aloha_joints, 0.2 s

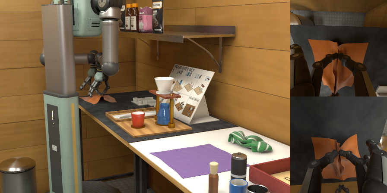R joints -5 5 -56 104 -16 -94 -84, 246 80 862, 3 5 -100, -91 40 0, 0, tips 0 -10 143, 23 78 145, 0 7 144, -23 77 145. L joints -18 14 -17 115 54 -97 123, 327 260 863, 1 3 -100, 91 -41 0, 0, tips 0 7 145, 23 -98 134, 0 -7 146, -23 -102 130. Torso joints 913. Base. Camera -1279 -1833 1333, 70 69 -20, 70 -71 -1
[-0.312, 0.238, -0.296, 2.014, 0.935, -1.691, 2.150, 0.00, 0.000, 0.007, 0.145, 0.023, -0.098, 0.134, 0.000, -0.007, 0.146, -0.023, -0.102, 0.130, -0.089, 0.086, -0.975, 1.822, -0.277, -1.649, -1.472, 0.00, 0.000, -0.010, 0.143, 0.023, 0.078, 0.145, 0.000, 0.007, 0.144, -0.023, 0.077, 0.145, 0.913, 0.000, 0.000, 0.000]

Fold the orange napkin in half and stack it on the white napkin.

[-0.312, 0.237, -0.295, 2.014, 0.935, -1.691, 2.148, 0.00, 0.000, -0.002, 0.141, 0.023, -0.092, 0.138, 0.000, 0.005, 0.141, -0.023, -0.095, 0.136, -0.089, 0.086, -0.976, 1.821, -0.277, -1.648, -1.472, 0.00, 0.000, 0.006, 0.135, 0.023, 0.078, 0.145, 0.000, -0.017, 0.130, -0.023, 0.078, 0.145, 0.913, 0.000, 0.000, 0.000]
